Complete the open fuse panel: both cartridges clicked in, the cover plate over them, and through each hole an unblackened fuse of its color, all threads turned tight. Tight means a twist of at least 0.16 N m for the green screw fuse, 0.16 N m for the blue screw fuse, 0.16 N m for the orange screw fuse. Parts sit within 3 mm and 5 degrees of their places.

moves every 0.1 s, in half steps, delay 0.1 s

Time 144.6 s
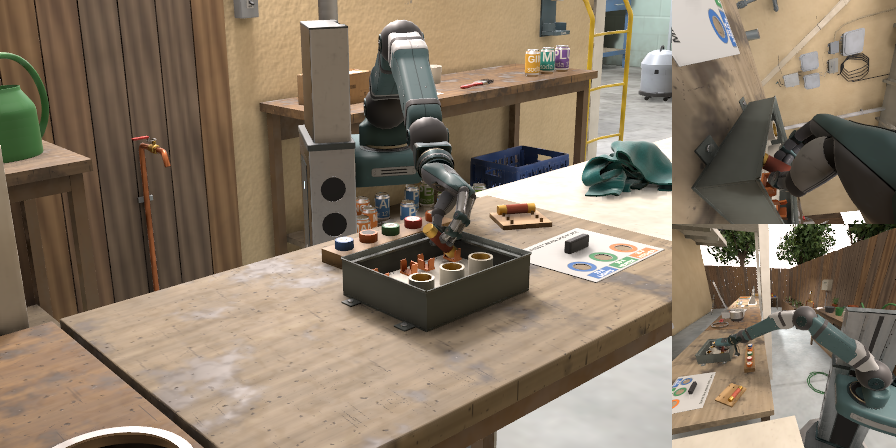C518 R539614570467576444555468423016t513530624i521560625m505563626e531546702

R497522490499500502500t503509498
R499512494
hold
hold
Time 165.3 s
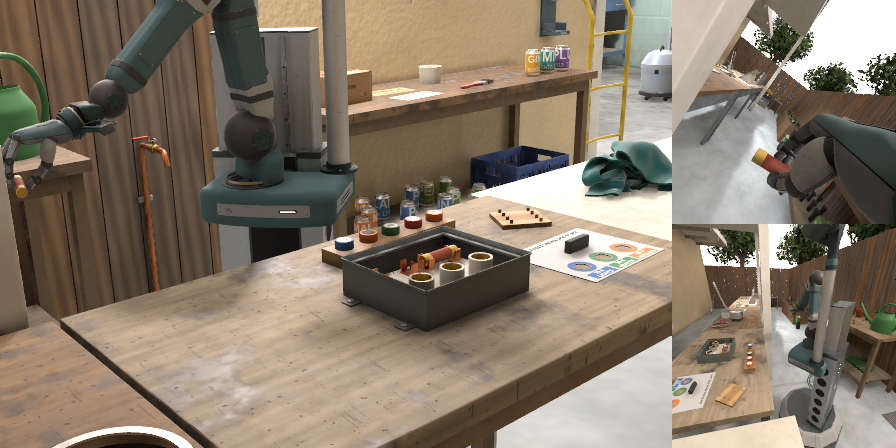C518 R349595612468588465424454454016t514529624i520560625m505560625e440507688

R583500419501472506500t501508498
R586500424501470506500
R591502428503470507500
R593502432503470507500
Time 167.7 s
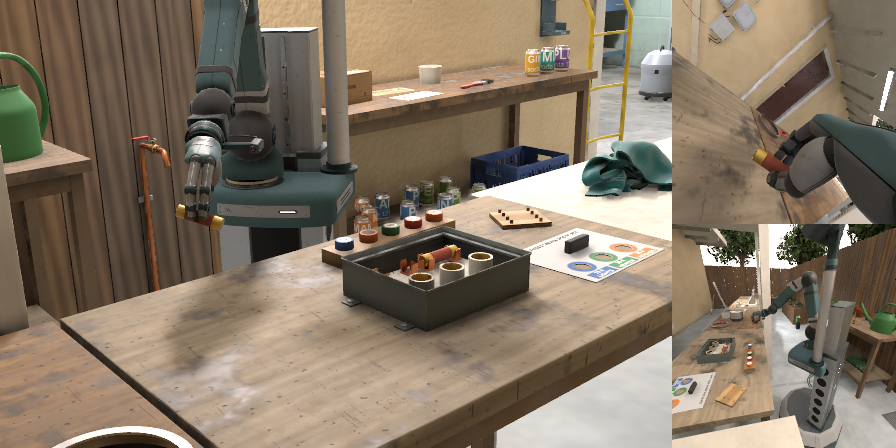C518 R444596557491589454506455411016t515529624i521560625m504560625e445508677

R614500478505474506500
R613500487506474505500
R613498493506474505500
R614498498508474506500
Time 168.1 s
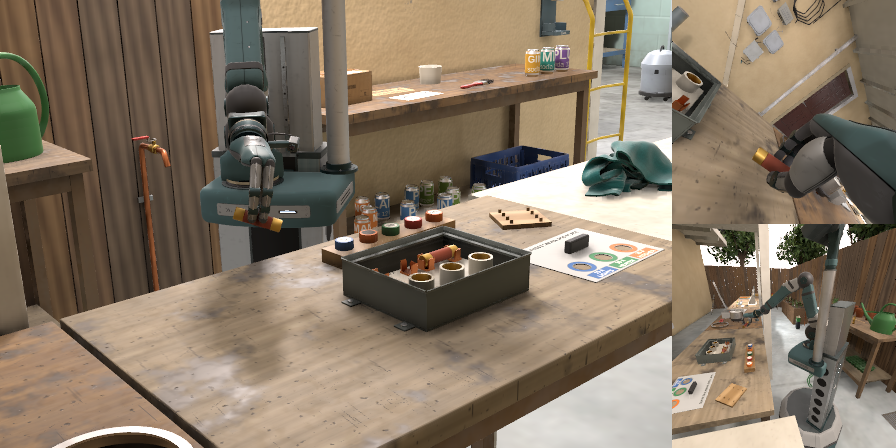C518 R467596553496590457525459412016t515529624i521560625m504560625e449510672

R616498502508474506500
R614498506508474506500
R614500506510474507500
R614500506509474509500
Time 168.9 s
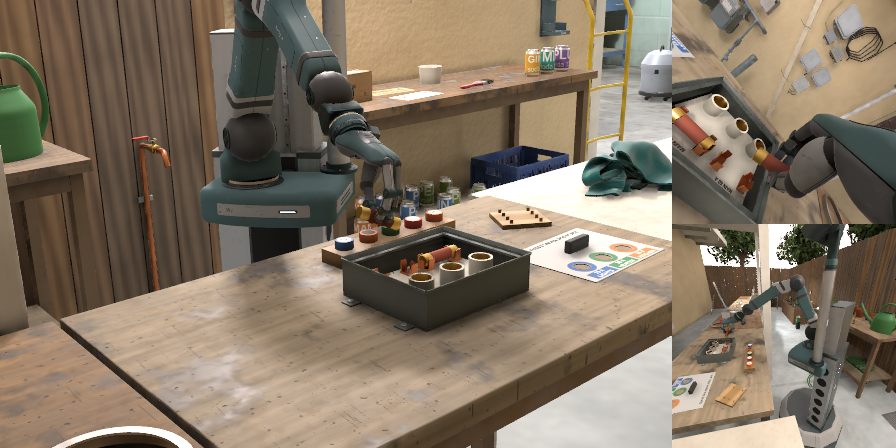C518 R515598554498594467560474424016t515529624i521560625m504560625e460514663

R532540503502494501500
R512530501
R503518502
R500508503t499507498i500496499m501497499
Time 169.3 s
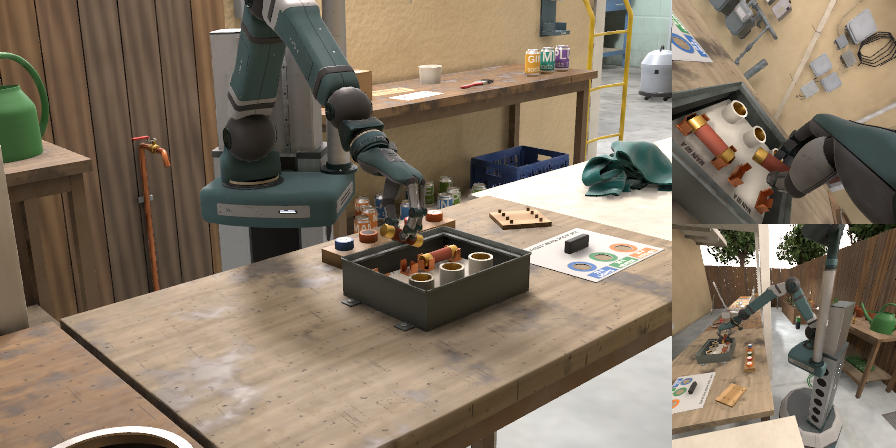C518 R521605554498595468563476426016t515529624i521560625m504560625e465517658

hold
R500502500
hold
hold
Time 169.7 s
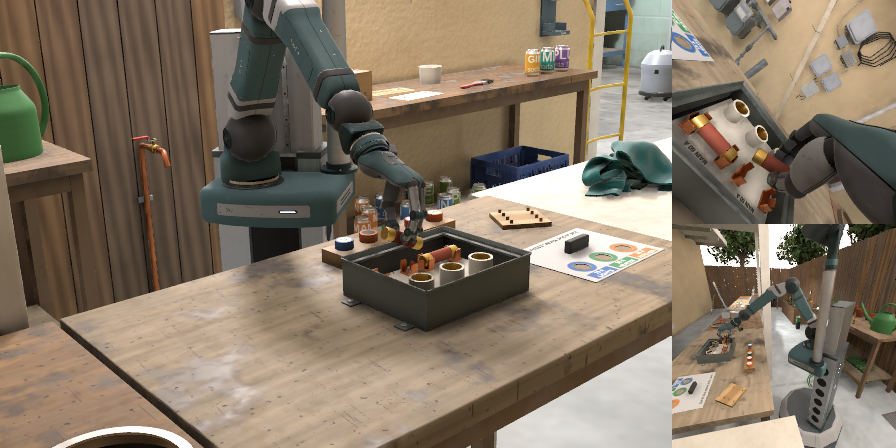C518 R521606554498595468563476426016t514529624i521560625m504560625e465517657

hold
R491508499500502500500
R484520496500504500500
R485526494
R489528495500502500500
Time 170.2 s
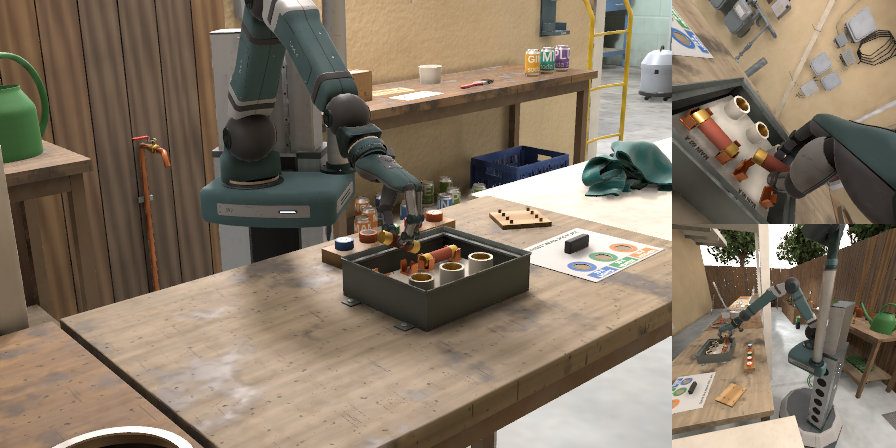C518 R519609554498595468562476425016t514529624i521560625m504560625e465518656

R494528495498502499500
R496530495
R499526494
R499522494t501508498
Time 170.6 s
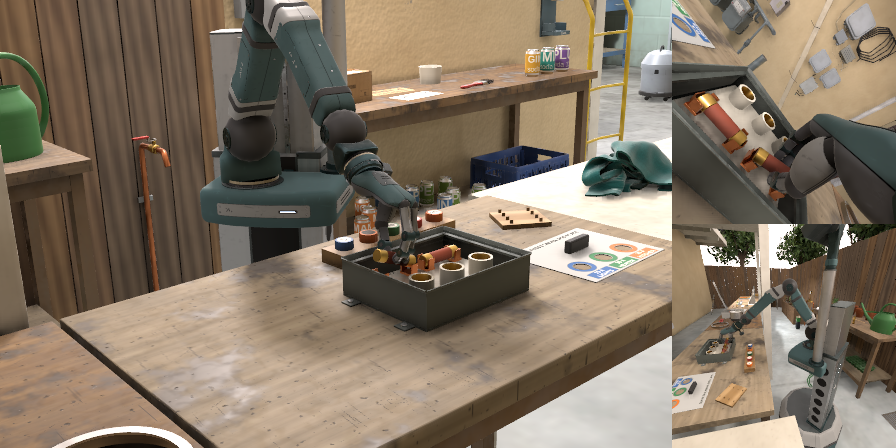C518 R518615553498595468561476425016t514529624i521560625m504560625e466520653

hold
R498504499
R498504499
hold
R500500500
hold
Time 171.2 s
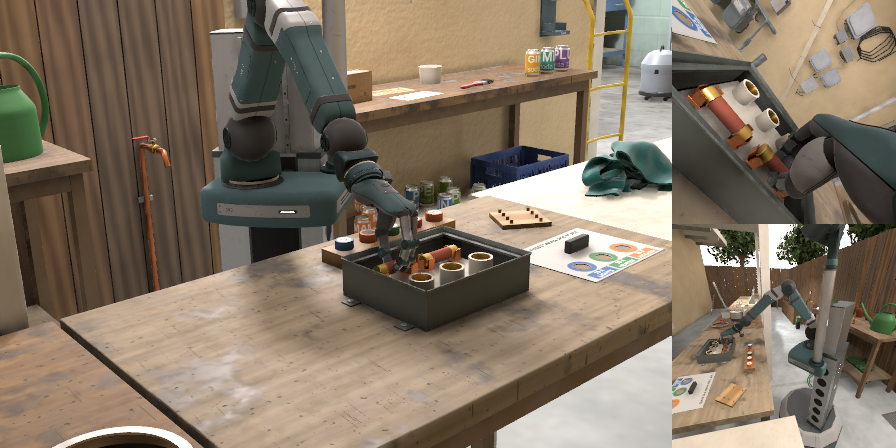C518 R518617552498595468561475425016t514529624i521560625m504560625e467521652

hold
Rt502507499
Rt502506499
R498502499t501503500i500499500m500499500
Rt500499500i500501500m500501500
R498504499t500497500i500503500m500503500
Rt500497500i500504500m500504500
Ri500503500
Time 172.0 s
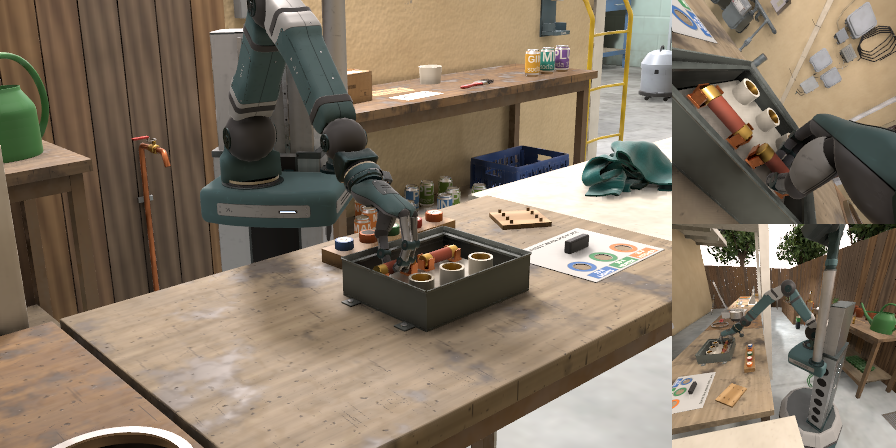C518 R518618552498595468561476425020t514527624i521562625m504562625e467521652

R500498500t500501500i500504500m500504500
Rt500501500i500503500
Rm500503500
R500494500
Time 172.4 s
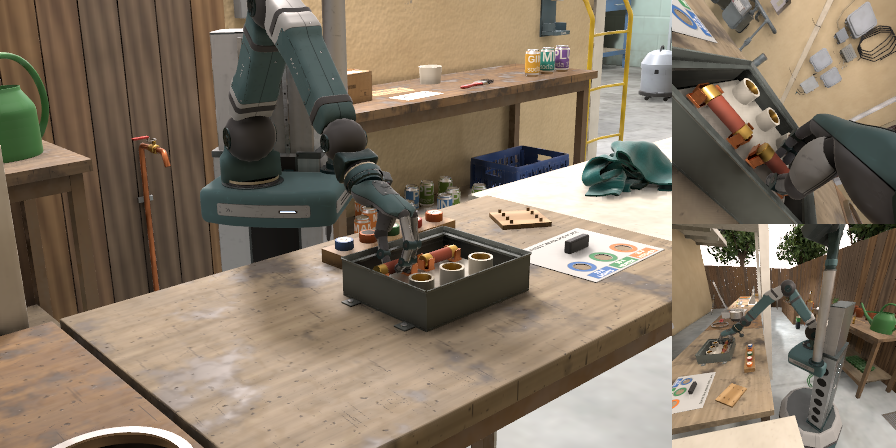C518 R518618552498595468561476425025t515526624i521566625m504566625e467521651

R500486500
R498476503
R496472505
R496480502502500501500
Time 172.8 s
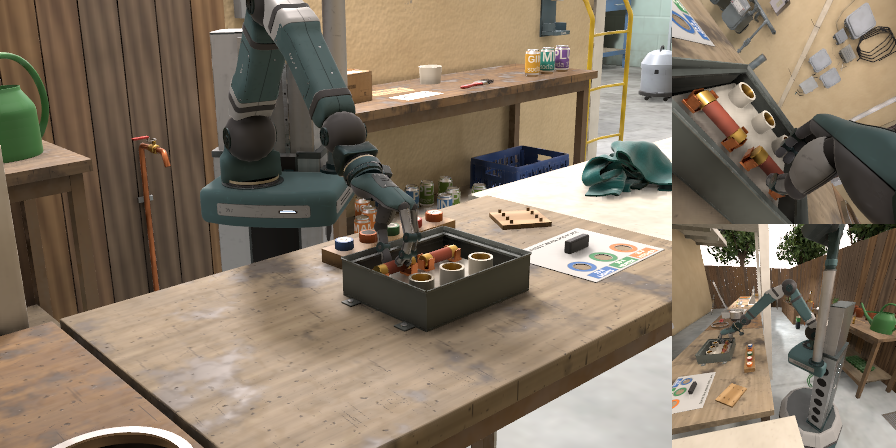C518 R518614552498595468561476425026t515526624i521567625m504568625e466520653

R497492500
hold
hold
Rt501505500i500495500m500495500
hold
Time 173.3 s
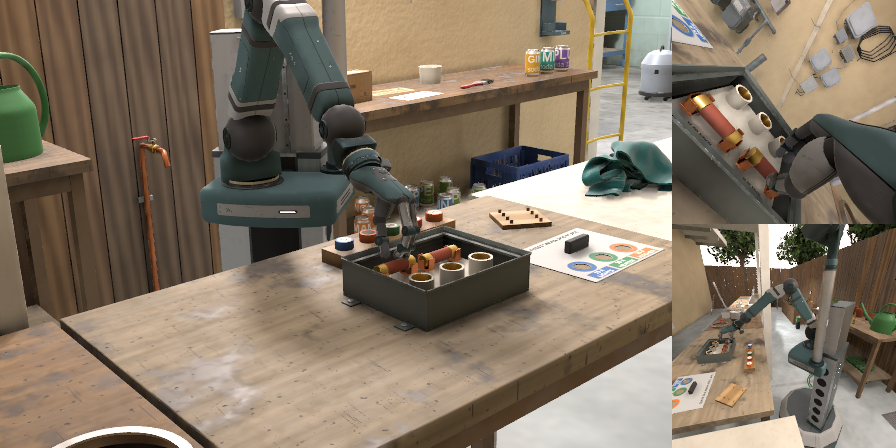C518 R517612553498595468561476424026t515526624i521567625m504567625e466519654

Ri500495500m500495500
Rt500503500i500495500m500495500
Rt500503500i500495500m500495500
Rt500503500i500494500m500495500
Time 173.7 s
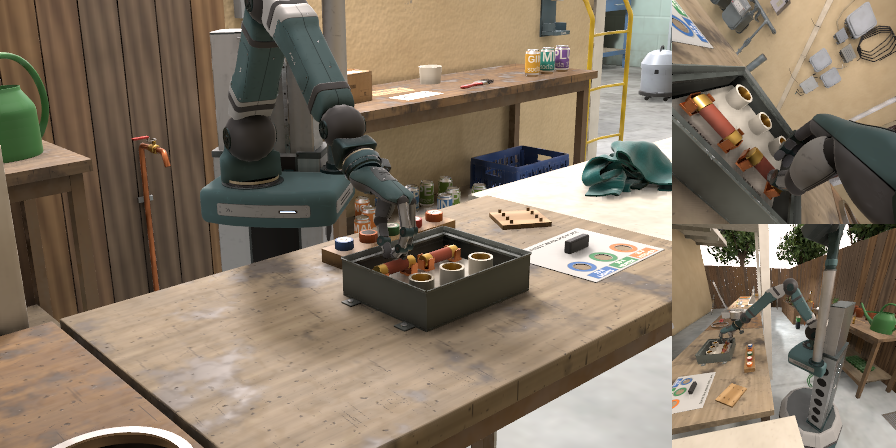C518 R517612553498595468561476424014t515532624i521560626m504561626e466519654

Rt500503500i500494500m500495500
Rt500504500i500494500m500495500
Ri500494500m500494500
Rt500504500
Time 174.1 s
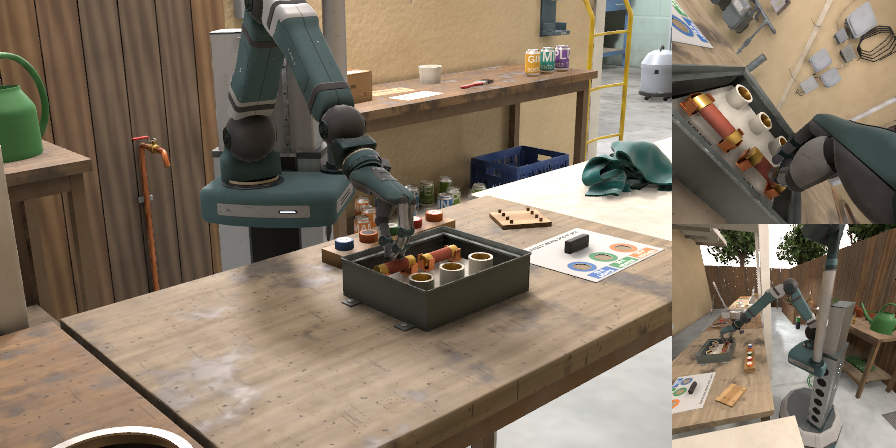C518 R517612553497595468561476424003t516536624i521553626m504555626e466519654

R500504500t500504500
R500510500t500504500
R500514500t500504500
R500514500t500505499i500497499m500498499
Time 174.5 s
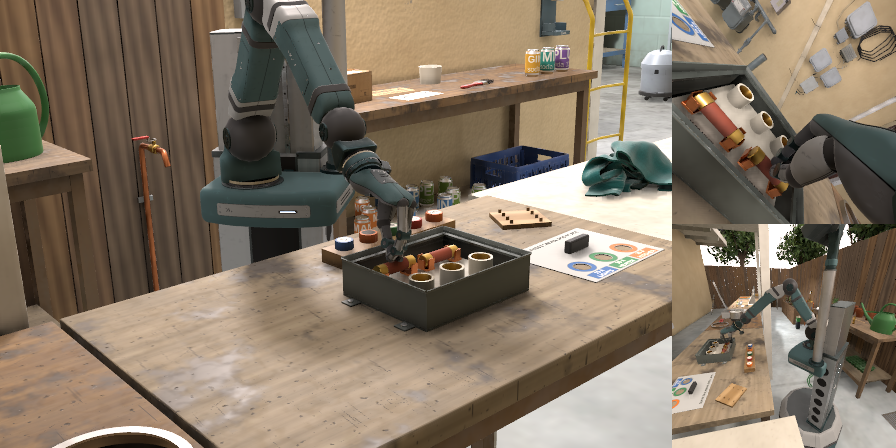C518 R517613553498595468561476425000t515539624i521551626m504551626e466519654

R500518500t501508497i500492497m500497498
R500522500t500506498i500493498m500497499
R500526500
R500524500i499494498
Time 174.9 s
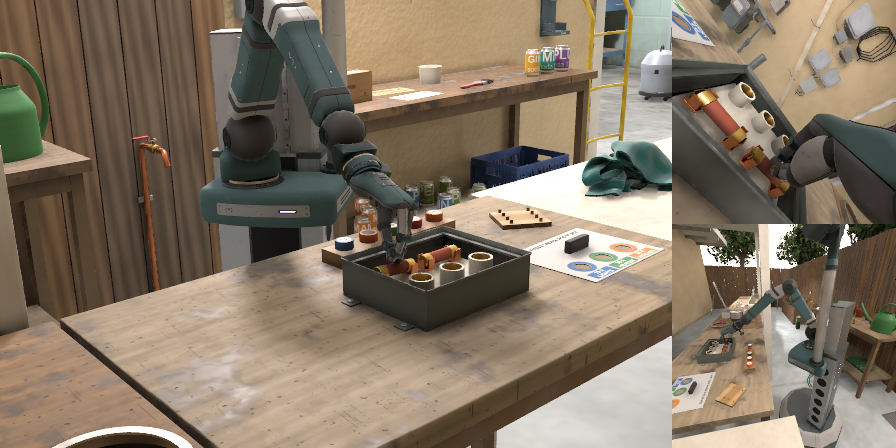C518 R517615553498595468561476425000t515539624i522549625m504549625e466520653

R500522500
R500526500
R500528500
R500530500
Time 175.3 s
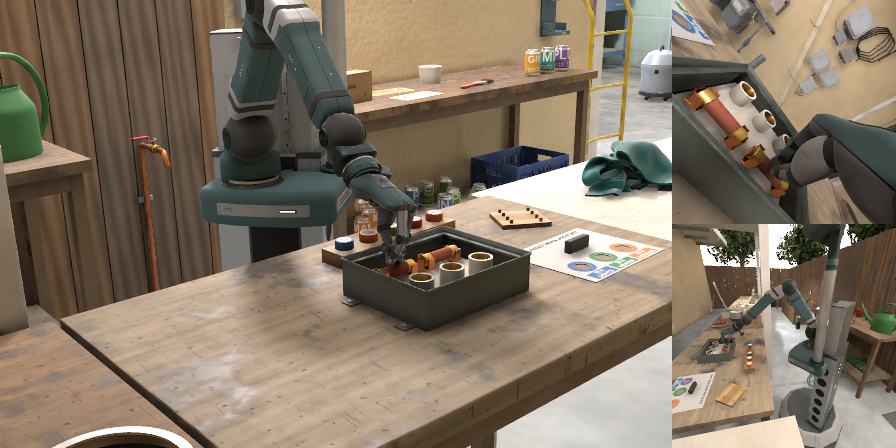C518 R517615553498594467561475425000t515539625i521549625m504549625e466520653

R500532500
hold
hold
R500534500
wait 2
R500496500t501506498i499496499m500500499
R503458502t501500499i500503500m500506501
R517420510498498496500t501491500i501514502m500513501
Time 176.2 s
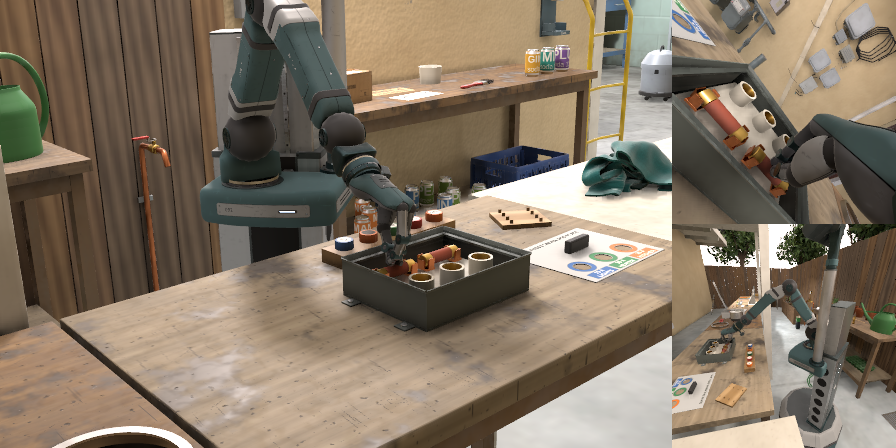C518 R517615553498595468561476424000t515540624i521549625m504549625e466520653

R538406522495498489500t501488500i501518500m500517501
R570436536496496482500i500513499
R597468550495492477500i499510498
R610488557494492474500i499505499
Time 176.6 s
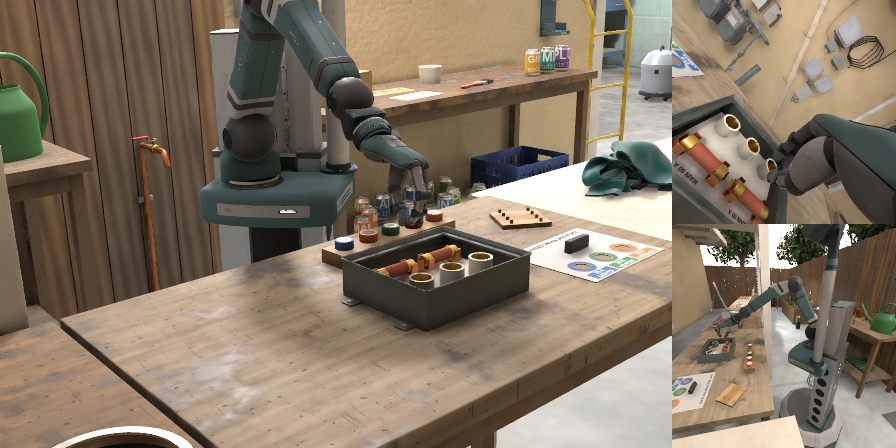C518 R526599557505594466560470426019t515529624i522561626m504565625e465515661

R611498558497490473500
R613502559505490476500i500501500
R616500558513490482500
R616500558521490491500
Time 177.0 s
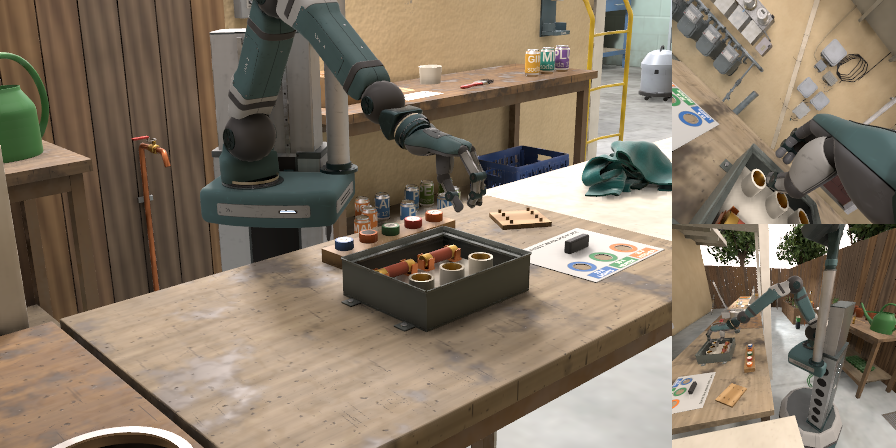C518 R551597569525591466559458431024t516527624i521566625m504567625e470516663

R616500558529490501500
R617498560533492509500
R618500558535494513500
R617506557536496516500
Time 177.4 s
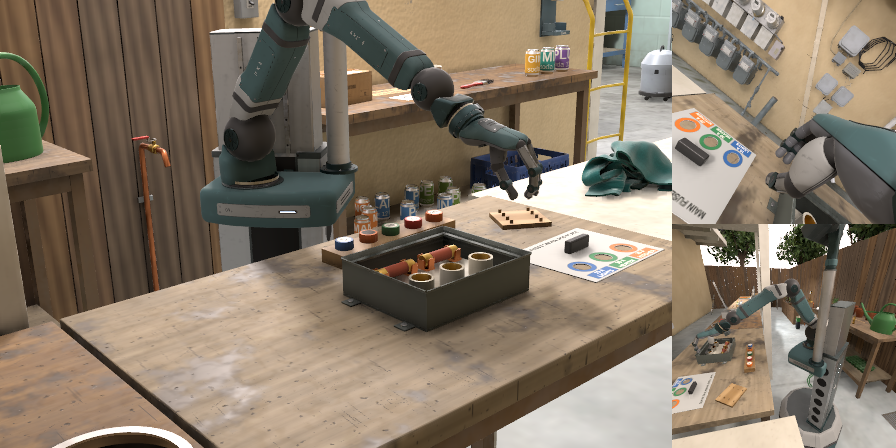C518 R576597582527595487563472427025t516527624i521567625m504567625e481521662

R611518555533498516500
R586548545524498515500
R557574531515498511500
R530570517
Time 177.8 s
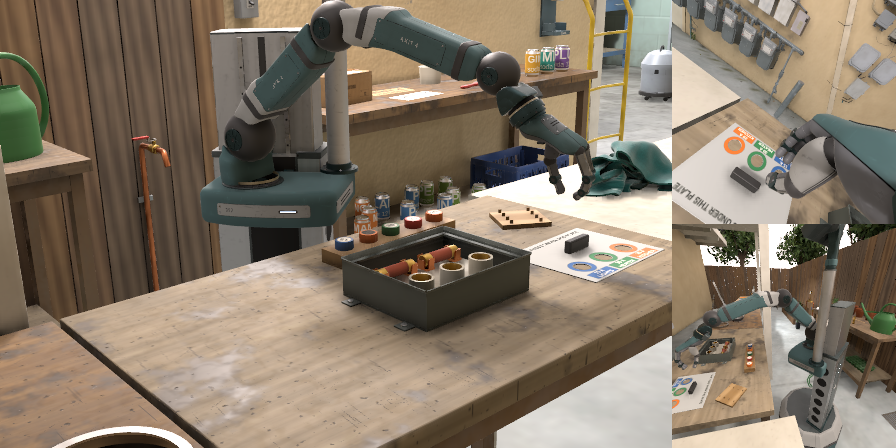C518 R598603594515598511566498425025t516527624i521567625m504567625e498534657

R510550507
R500528503
R499516502
R500508500
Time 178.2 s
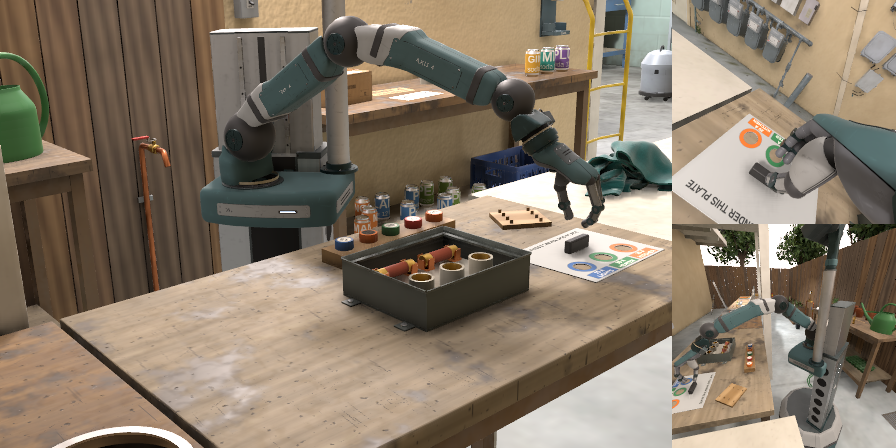C518 R602615596513598513567501426025t516527624i521567625m504567625e502540656

R498504499
hold
hold
hold
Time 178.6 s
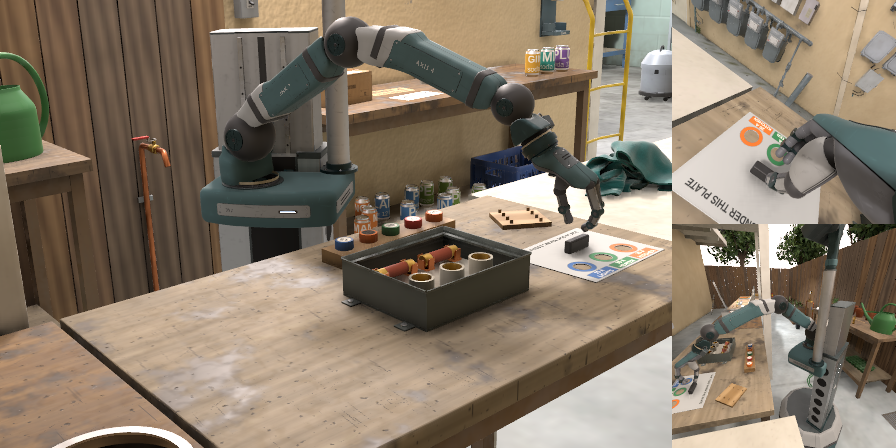C518 R602616596513598513567501426025t516527624i521567625m504567625e502540656

R500512500
R500526500
R501534498501502498500
R500534497500502497500
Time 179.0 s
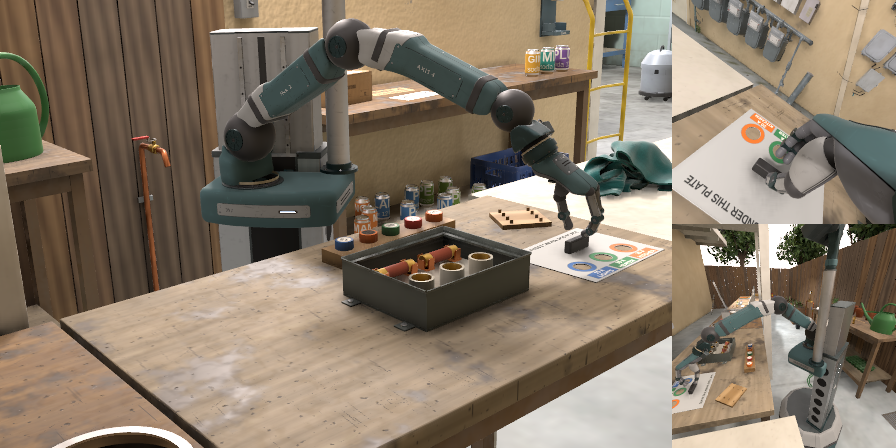C518 R602619596513598513567501425025t516527624i521567625m504567625e503541655

R498528499
R498522499
R500512500
hold
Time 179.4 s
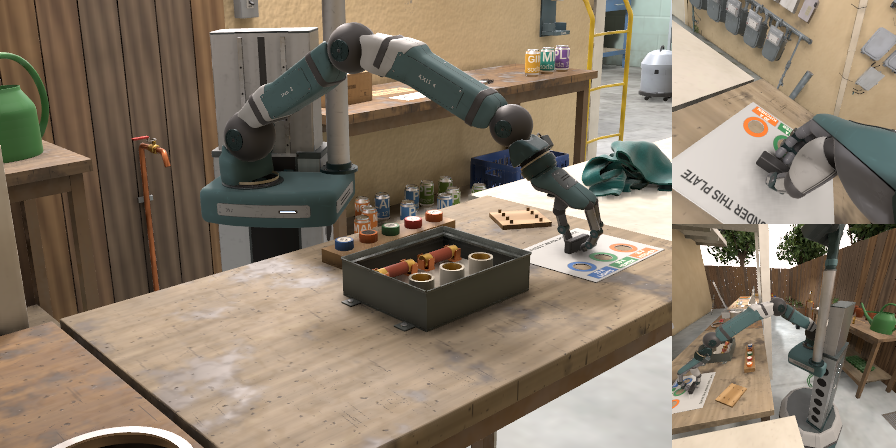C518 R602625595514598513566500425025t516527624i521567625m504567625e504543654

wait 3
Rt500505500i500496500m500495500
hold
Ri500495500m500495500
Rt499504500i500495500m500495500
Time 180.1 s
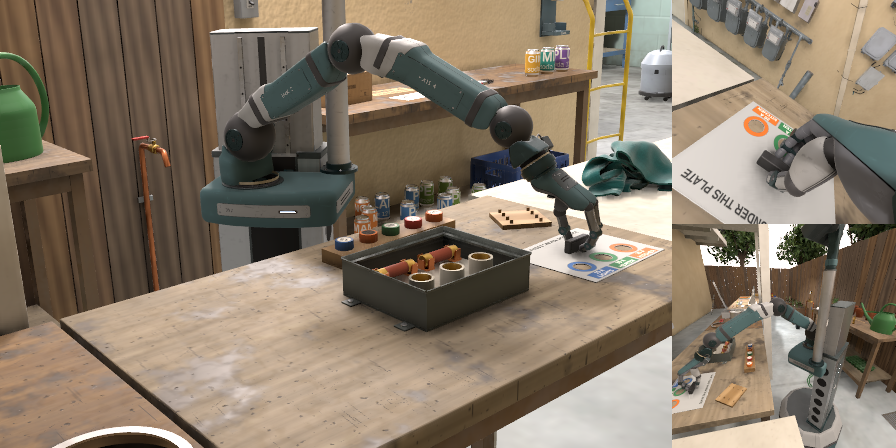C518 R602625596514598513566500425018t516530624i521564625m504564625e504543654

Rt499499500i500495500m500495500
Ri500495500m500495500
Ri500495500m500495500
Rm500500499
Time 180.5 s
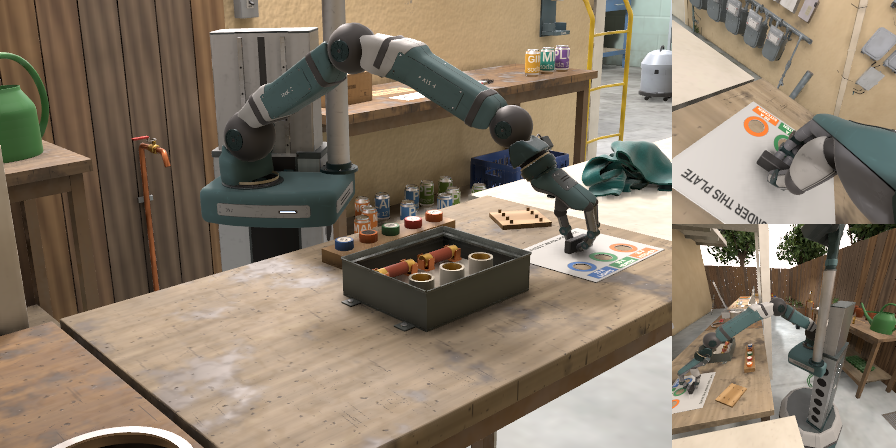C518 R602625595514598513566500425013t515530624i521558626m504558626e504543654

Rt502516495i500491496m500495497
Rt504531488i499483492m500491495
Rt505541479i498476486m501487493
Rt505539480i498476487
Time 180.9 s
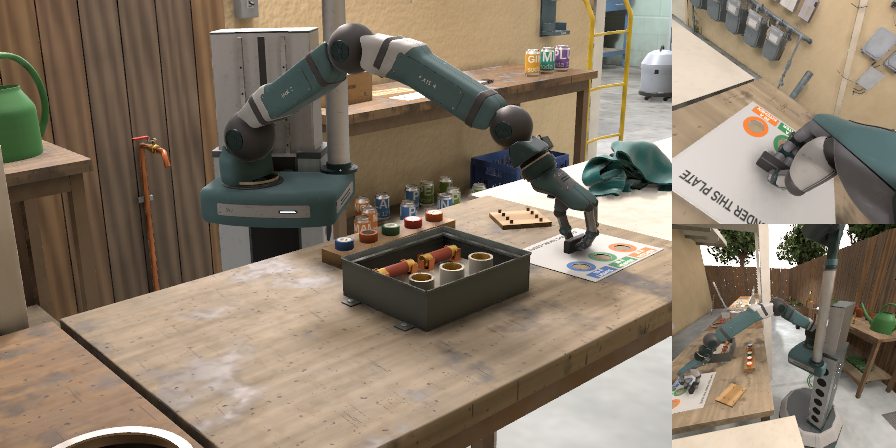C518 R602625596514598513566500425009t515532624i521556625m504556624e504543654

Rt505539480m501487494
hold
hold
hold
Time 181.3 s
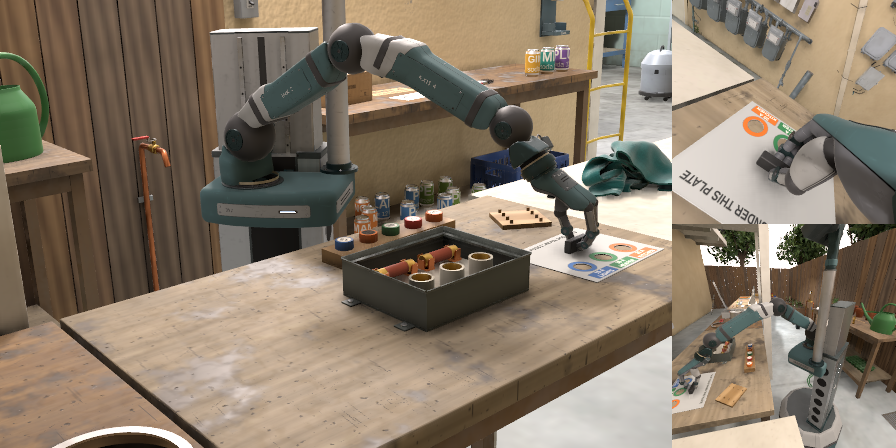C518 R602625595514598513566500425008t515533624i521555625m505556625e504543654

R500480500
R500456500
R497432500
R491418496m500486492
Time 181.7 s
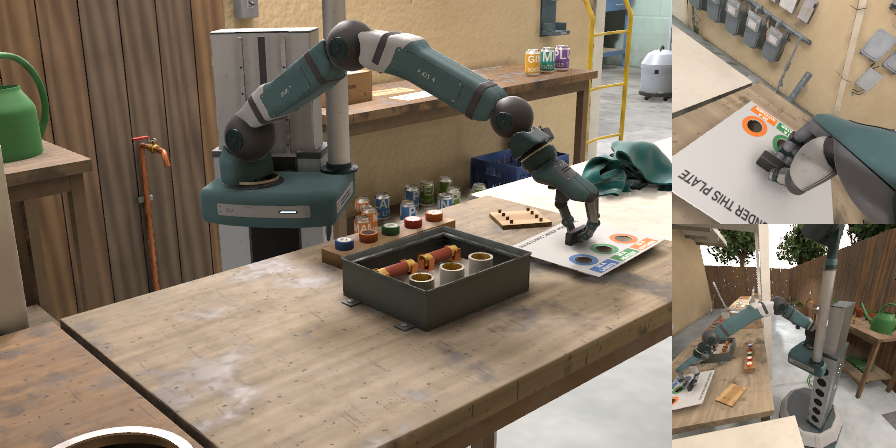C518 R602619595514598513566500425008t515534624i521556625m505557625e503542655

R476412485497500500500
R458418477496500502500
R438434466495500504500
R424456458492500504500
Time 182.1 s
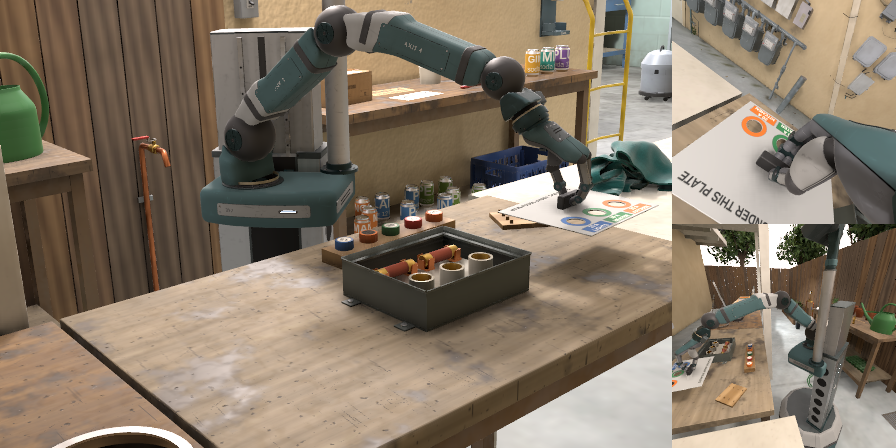C518 R593600590513599510566499425007t515533624i521555625m507556625e495533657

R418474453491500506500
R415484451491502506500
R413488450491502506500
R411490449491502509500
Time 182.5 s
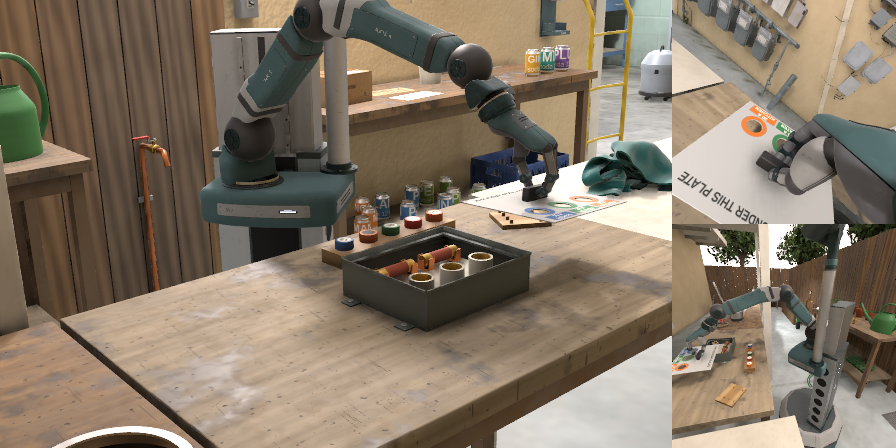C518 R577597581509599504565497424007t515533624i521555625m507556625e488527657

R411490449491502509500
R412492451491502509500
R412490451491500509500
R412490451491500509500
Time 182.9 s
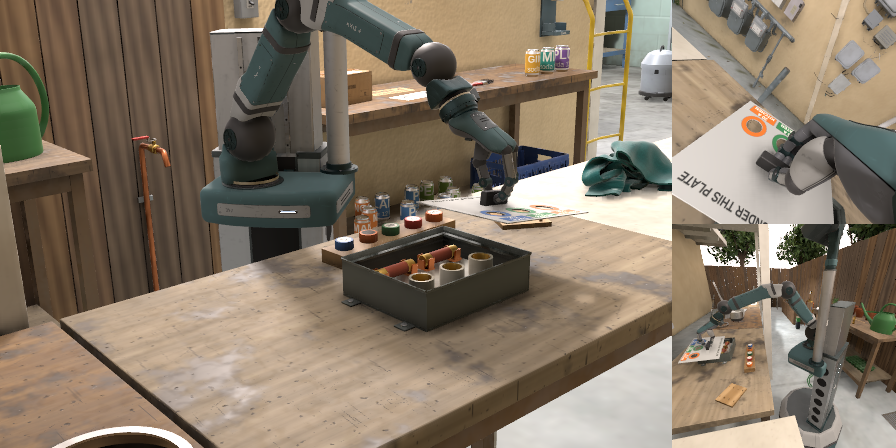C518 R558595570503600497565496424007t515533624i521555625m507556625e479523656

R413492453491502509500t506538480m498485492
R422494458493502510500
R438492466494500508500
R454494475496500505500
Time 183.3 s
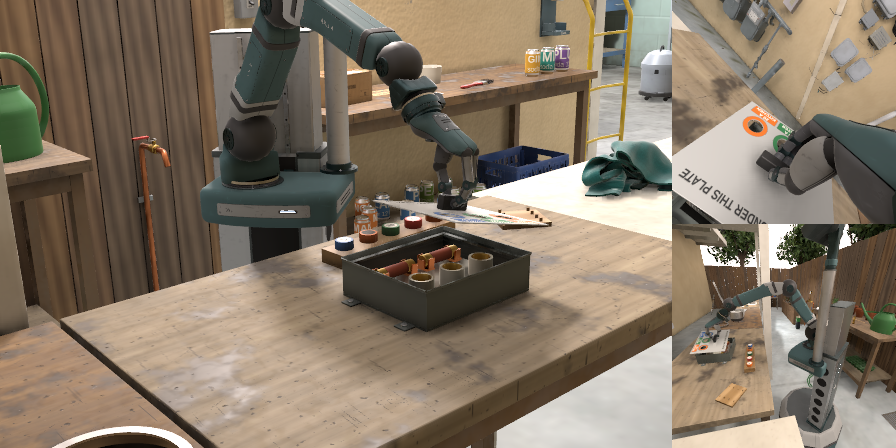C518 R540594561497600492564496423007t516533624i521556625m506556625e473520656

R468496482498502503500
R480496490
R486498495497500500500
R491498496
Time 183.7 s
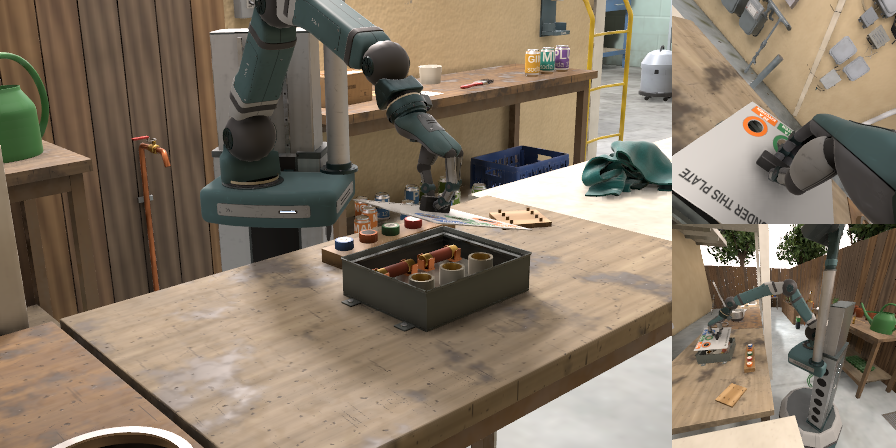C518 R534593557495599490564496423007t516534624i521556625m506556625e471520655

hold
R498496499
hold
R497498500500500500500
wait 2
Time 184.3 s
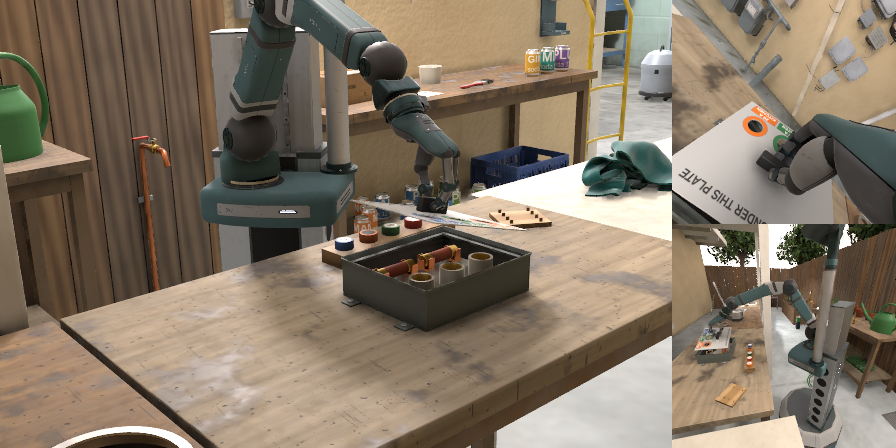C518 R533594557494599489564495423007t516534624i521556625m506556625e470520655

R500512500
R498526499502500501500
R498534499503502500500
R498534499
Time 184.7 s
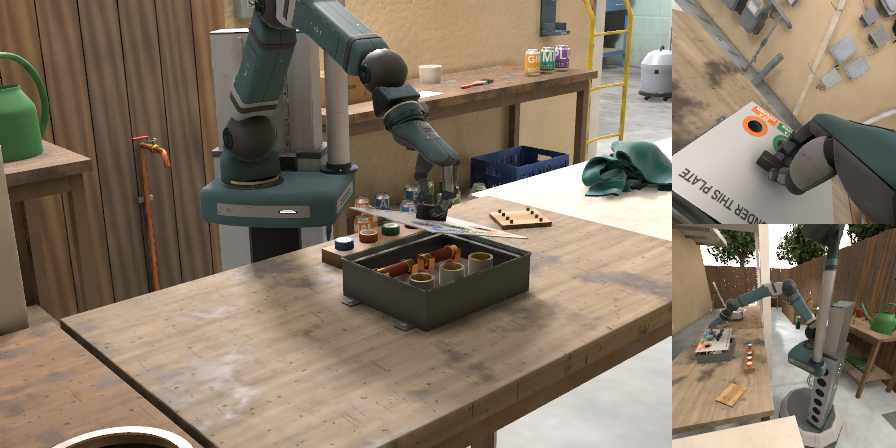C518 R533598557494599490564496423007t516534624i521556625m506556625e471520654

R496532499502502501500
R494532498
R494534495
R492532494
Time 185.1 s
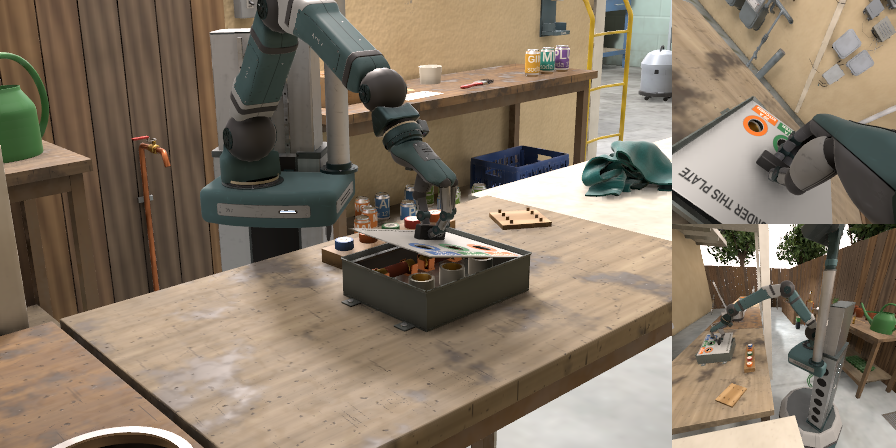C518 R532605556494599491563497422007t516534624i521556625m506556625e472522652

R494526495
R494520498
R496510499
hold
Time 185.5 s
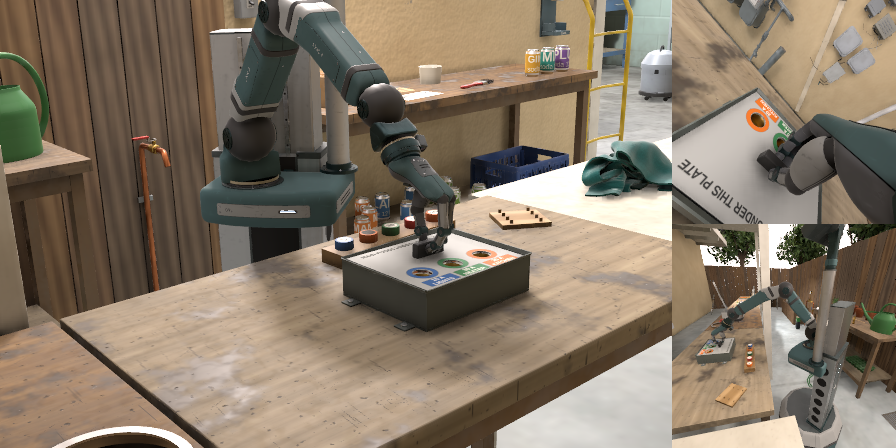C518 R531611555493599491562497422007t515533624i521556625m506556625e472524650

R498500499
hold
R497500500t505530487i499482492m499488494
Rt502511497i500494498m500496498
R497498500t500499500i498501500m500501500
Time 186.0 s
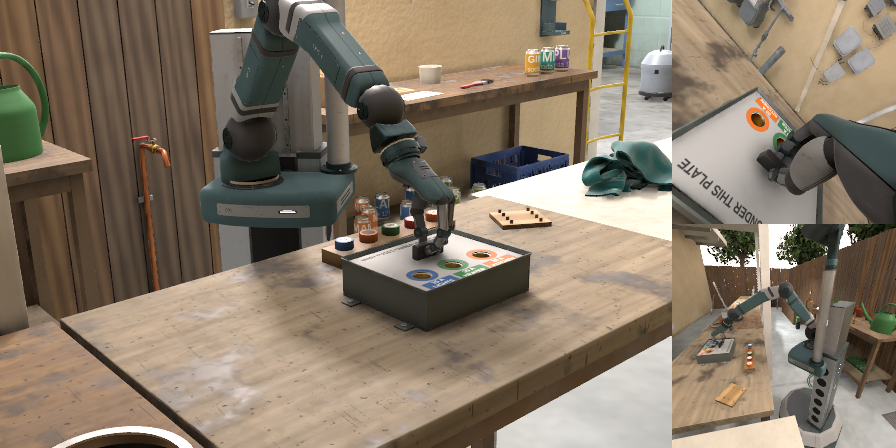C518 R531611555494599491562497422008t516533624i526555625m505556625e472524650

R499486502t499497500i495503500m501503500
R498472499t500495500i498504500m501505500
R498452499t500491500i500512500m500512500
R500442500i499511500m499510500
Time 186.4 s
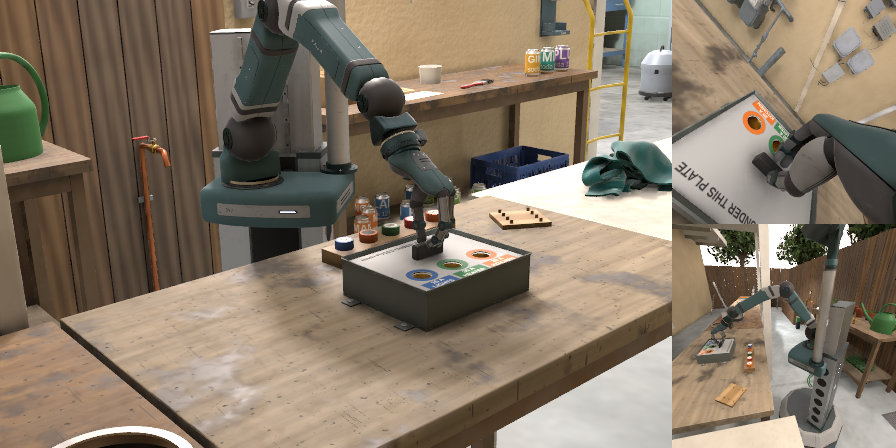C518 R531607555493599491563497422016t515529624i522559625m506561625e472523650

R499446502t500496500
R499458502m499502500
R498478499t500501500
hold
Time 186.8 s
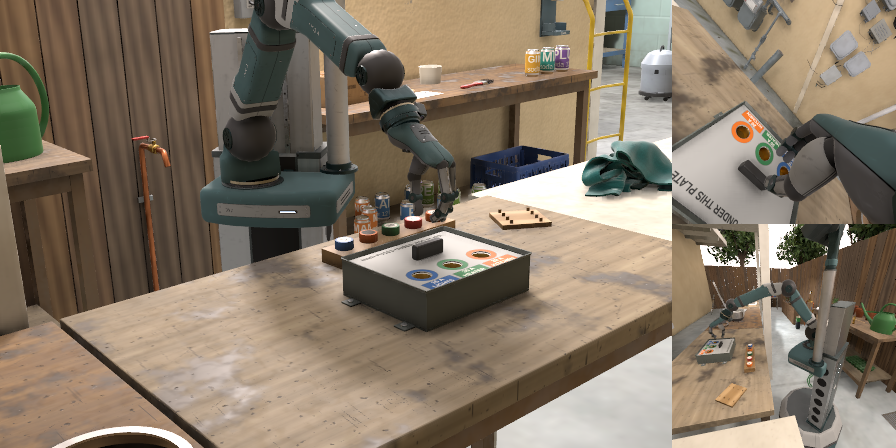C518 R531596555493599491563497422031t515523624i521569625m505569625e470521653

R500500500
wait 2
Rt500497501i500505502m500496498
Rt499486502i498517502m500483486
Rt500473501i496529500m501476469
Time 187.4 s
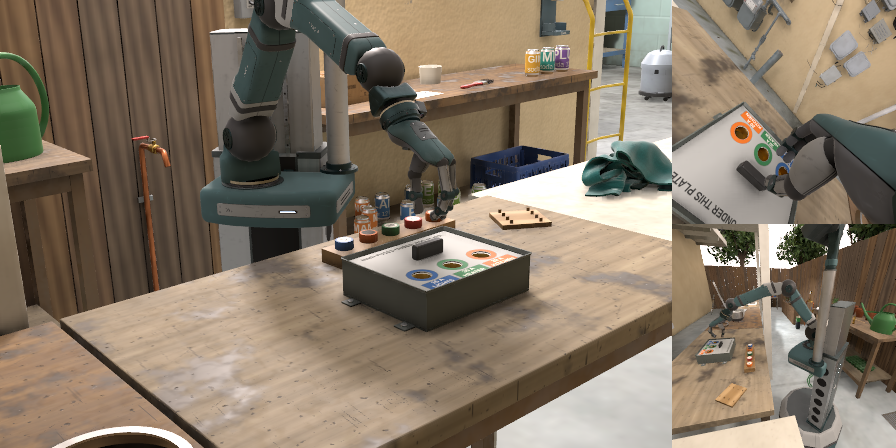C518 R531596555493599491563497422031t515523624i521570626m505568625e470521653

Rt500469498i495530497m502479460
Rt500477496m501492468
Rt500488497m501498479
hold
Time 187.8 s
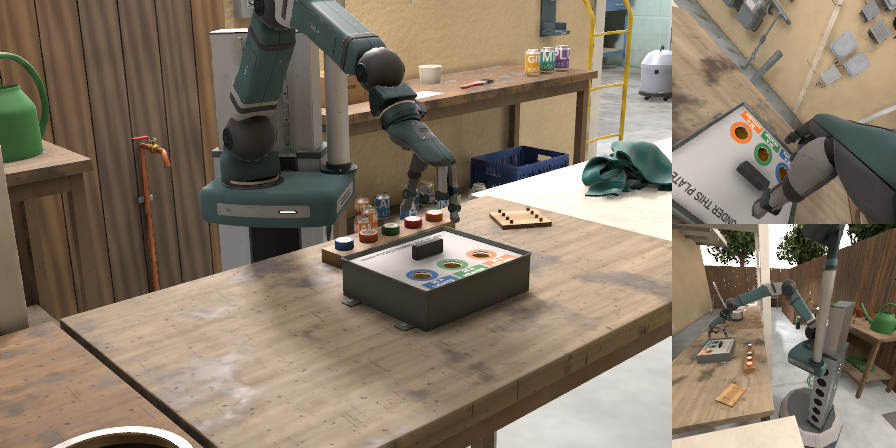C518 R531596555493599491563497422068t515491624i516604624m506544581e470521653

Rm500500495
Rt500499500
hold
hold
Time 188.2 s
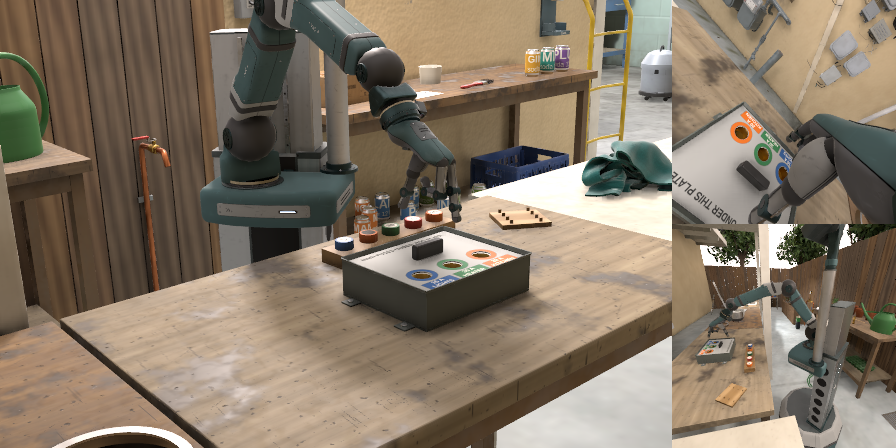C518 R531596555493599491563497422072t515488623i516605624m506544574e470521653

R484500516495502496500t500509501i499496501
R465500534492504494500t500512501i499489501
R445498556490508490500t500513501i500489501
R433498570489510487500t500513500i500487500
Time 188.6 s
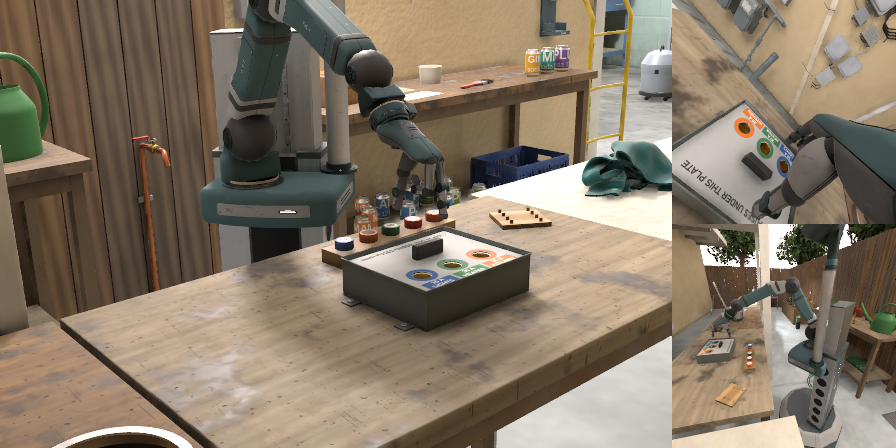C518 R525596562498599486560490420056t515499624i515595625m506544574e464515662

R423498580494512491500t500513500i500488500
R418500584502514494500t500513500i500487500
R416504583513514499500t500506500i500492500
R420512578522514504500t501511500i501490500m500500499
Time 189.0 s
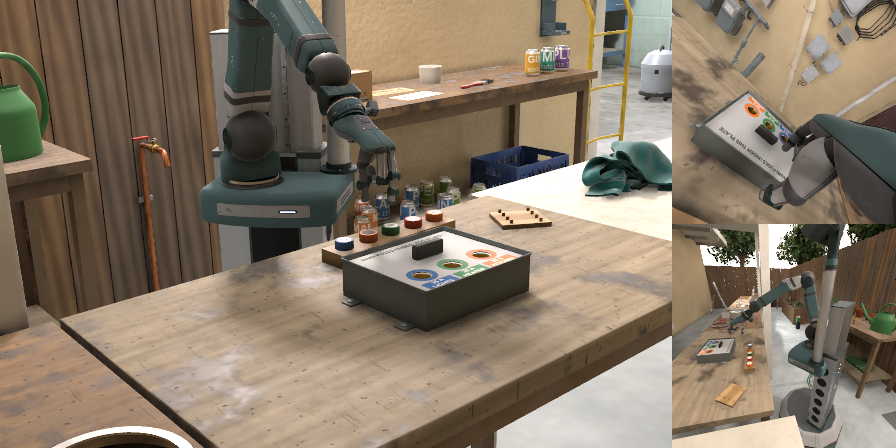C518 R510596578502599484552486416036t515512624i515582625m506544574e455509676

R437536560523512506500t500502500i500496500m501500500
R456556540518510506500t500502500i500497500
R477552518t500506499i500491499
R491538506t501521496i502478495m500500497
